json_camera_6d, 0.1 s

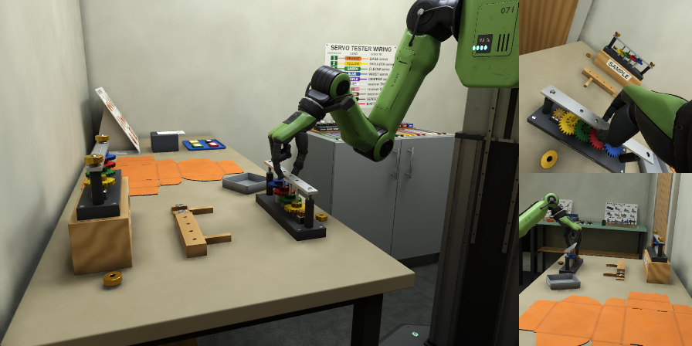R 62 -1 850, -1 96 27, -94 8 -32, 8, tips 16 31 124, 16 62 125, 6 45 62, -10 43 55. Base. Camera 312, 0 -97 -24
{"arm": {"position": [0.062, -0.001, 0.850], "rotation": [0.328, 0.259, -0.908, -0.944, 0.077, -0.319], "gripper": 0.008, "thumb": [0.016, 0.031, 0.124], "index": [0.016, 0.062, 0.125], "middle": [0.006, 0.045, 0.062], "ring": [-0.010, 0.043, 0.055]}, "base": [0.000, 0.000, 0.000]}

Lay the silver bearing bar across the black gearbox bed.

{"arm": {"position": [0.062, 0.004, 0.851], "rotation": [0.333, 0.257, -0.907, -0.943, 0.078, -0.324], "gripper": 0.000, "thumb": [0.018, 0.049, 0.118], "index": [0.019, 0.045, 0.119], "middle": [0.006, 0.045, 0.062], "ring": [-0.010, 0.042, 0.056]}, "base": [0.000, 0.000, 0.000]}
